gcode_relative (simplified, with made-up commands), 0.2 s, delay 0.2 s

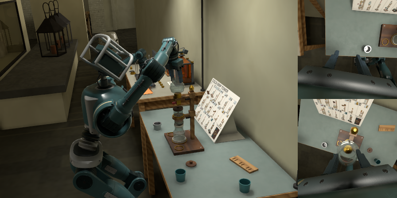R 421 8 398, 18 10 -98, 52 -86 1, 53. L 332 403 269, 24 -3 -97, -16 -99 -1, 52. Base. Camera 49 -1575 897, 12 93 -35, 99 -16 -7

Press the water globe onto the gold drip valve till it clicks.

T1 G91 G1 X0.0 Y0.1 Z0.6 A0.0 B0.0 C0.0 S43.0
